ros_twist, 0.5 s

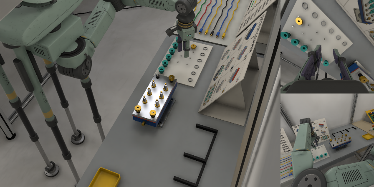R 564 347 955, 0 -1 -100, 74 -67 0, 36. Base. Camera 1073 -720 2029, -39 53 -75, 85 52 -8

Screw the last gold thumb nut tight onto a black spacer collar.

twist: {linear: {x: -0.030, y: 0.209, z: -0.059}, angular: {x: 0.00, y: 0.00, z: 1.31}}
gripper: {position: 0.036}
cmd_vel: {linear: {x: 0.000, y: 0.000}, angular: {z: 0.000}}
